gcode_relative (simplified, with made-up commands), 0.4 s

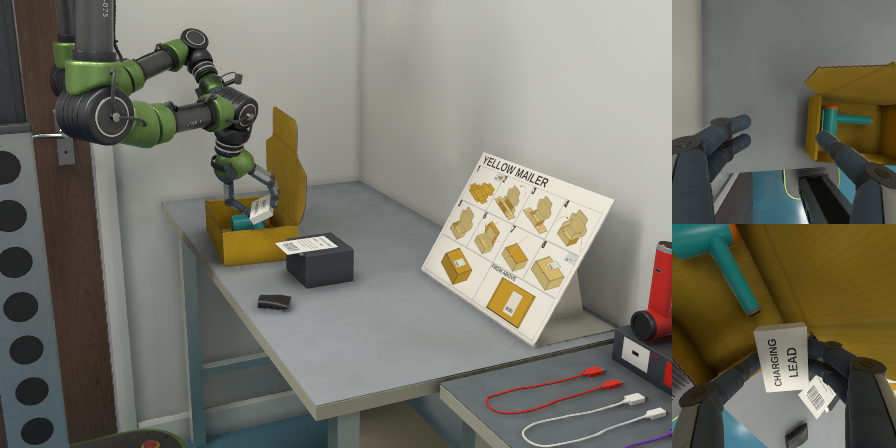R 399 -64 932, 50 -4 -86, 76 -46 46, 45, tips 0 -31 145, 12 31 147, -12 31 147. L 445 276 1035, 33 -11 -94, -15 -99 6, 70, tips 0 44 144, 12 -43 145, -12 -43 145. Base. Camera -164 -1618 1429, 41 86 -31, 90 -43 0

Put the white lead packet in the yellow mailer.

T1 G91 G1 X-8.2 Y31.4 Z-3.7 A3.9 B9.4 C-24.4 S30.3
T2 G91 G1 X0.0 Y0.0 Z0.0 A0.0 B0.0 C0.0 S69.9
